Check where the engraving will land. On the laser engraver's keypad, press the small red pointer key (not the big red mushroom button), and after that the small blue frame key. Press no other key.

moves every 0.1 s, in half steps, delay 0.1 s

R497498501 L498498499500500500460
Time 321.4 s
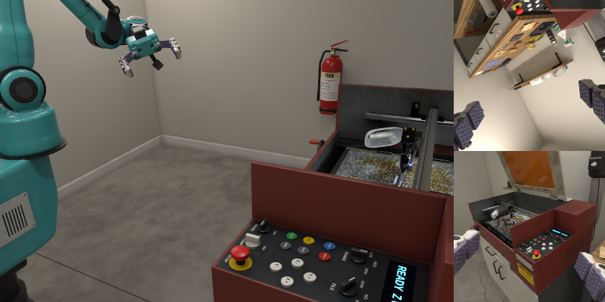C523 R402528364591518536530529409116e315461421 L449539492535526410592473528116e370461496

L505502491507500498460
L517512476516502497460
L535524455525502494500
L553536434534504493460
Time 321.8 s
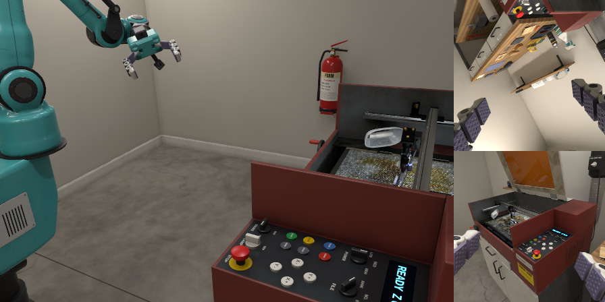C523 R402528364591518536530529409116e315461421 L452541489534531411592471525080e368460494

L568546416541504493460
L577552402545504493460
L584554394545504493460
R496496499 L586554390546502491471
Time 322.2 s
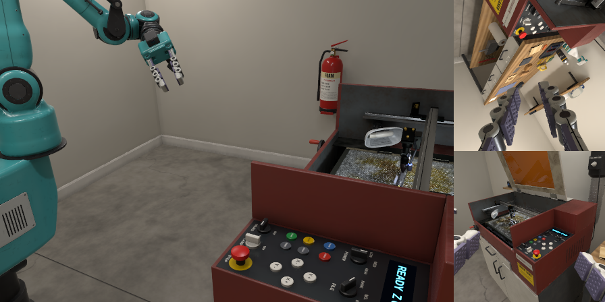C523 R402528364591518536530529409116e315461421 L464549475532549419592464515012e367460491

L588552389546502491500
L588550389546502491500
L589550387546504491500
L589550387544504490500
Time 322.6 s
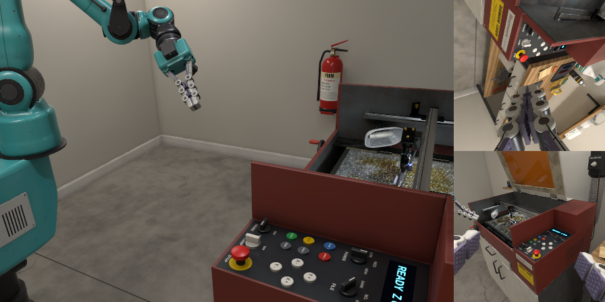C523 R402528364591518536530529409116e315461421 L478559457533566433591458503000e372461490

L590550385544504490500
L590552385545504488500
R497498501 L591552388545504488500
L591552388544504490500
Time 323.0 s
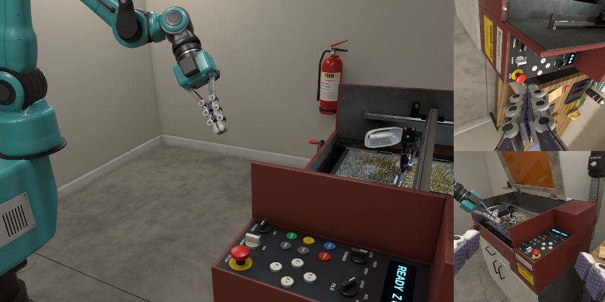C523 R402528364591518536530529409116e315461421 L493568440534579450589455490000e384463485

L592554390544504490500
L592558390544504490500
L593562393546504491500
L593566395546504491500
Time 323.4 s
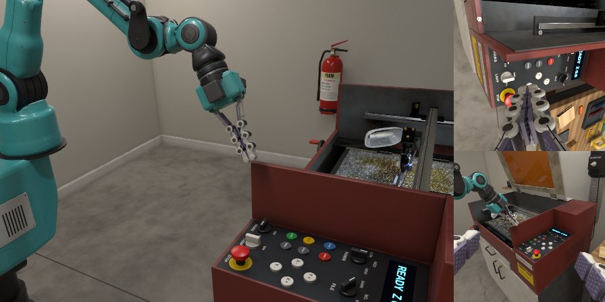C523 R402528364591518536530529409116e315461421 L510578421537588472586456475000e400470474

L593570399546504491500
L594574404544504490500
L588574413544504490500
L582572425544504490500
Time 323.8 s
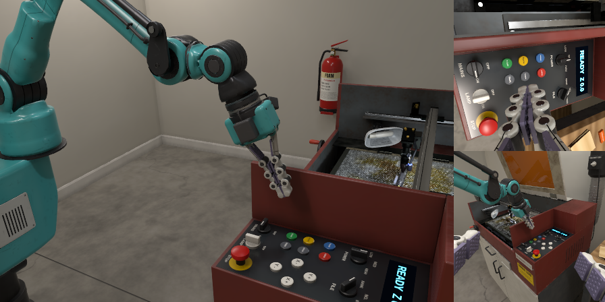C523 R402528364591518536530529409116e315461421 L523589408540591490584459463000e415485459

L568562441541504491500
L553550457537504492500
L535534474525502494500
hold
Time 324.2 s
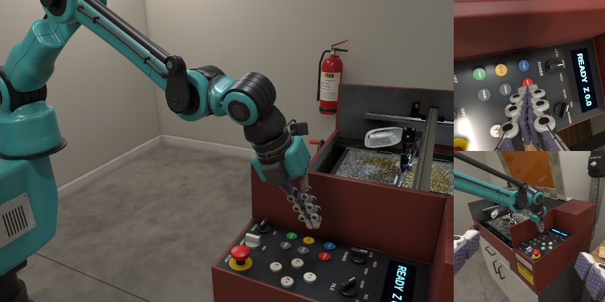C523 R402528364591518536530530409116e315461421 L533598399543590509581465453000e423500448

L508506496507500498500
hold
hold
hold
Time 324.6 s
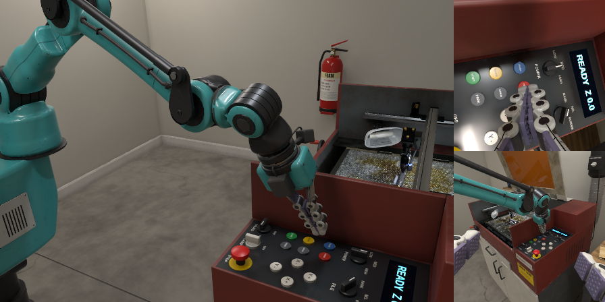C523 R402528364591518536530529409116e315461421 L533599399544589511581466453000e424503446

hold
hold
hold
L499494504
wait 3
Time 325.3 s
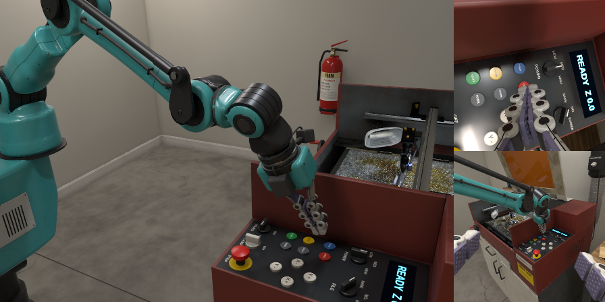C523 R402528364591518536530529409116e315461421 L533599399544589511581466453000e424502446

L499500502
L509518503
L521538505
L527556507
L527562507
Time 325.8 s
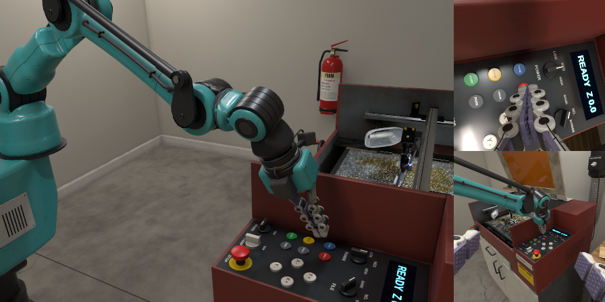C523 R402528364591518536530529409116e315461421 L535602399544589511581466453000e427507446

L519560507
L511552506
L503534503
hold
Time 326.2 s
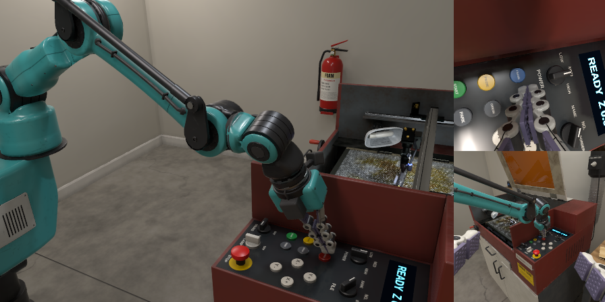C523 R402528364591518536530529409116e315461421 L538612400544589511581466453000e430513445

hold
hold
L499504502500500500500
hold
L499500502
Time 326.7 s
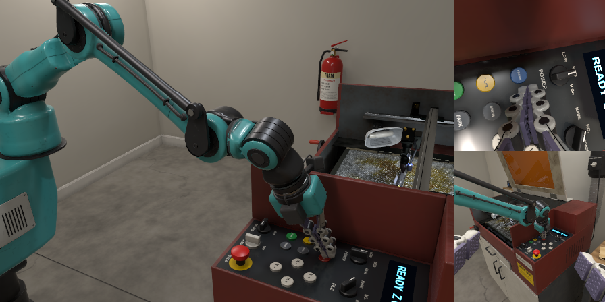C523 R402528364591518536530529409116e315461421 L538613400544589511581465453000e430514445

L499486502
L502470505
L509460518
L515462531
L518480538
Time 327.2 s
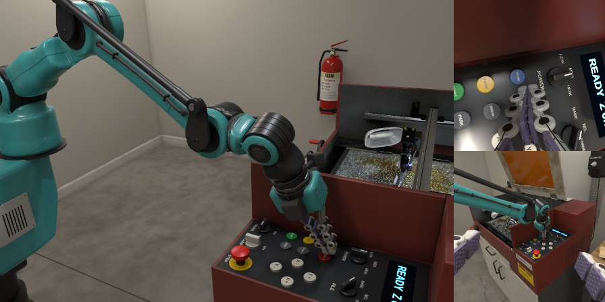C523 R402528364591518536530530409116e315461421 L539610401544589511581466453000e429511446

L518502538
L515524531
L510536520
L503530510
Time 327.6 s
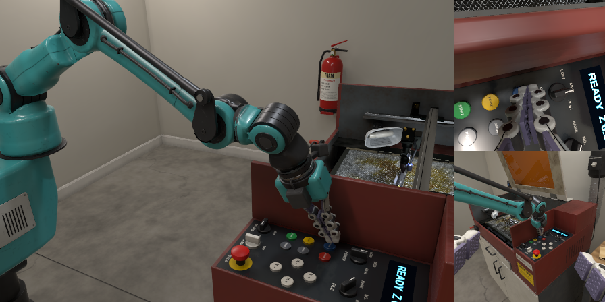C523 R402528364591518536530529409116e315461421 L542611407544589511581466453000e431512448

hold
hold
hold
hold
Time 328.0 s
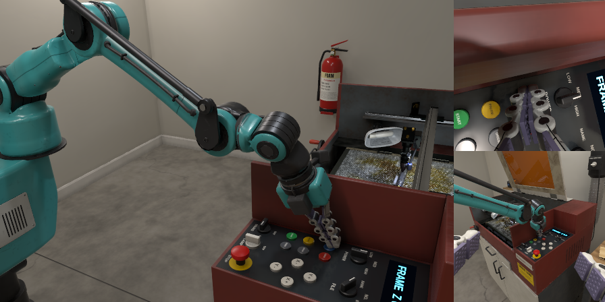C523 R402528364591518536530529409116e315461421 L543613407544589511581465453000e432513448

hold
hold
hold
hold
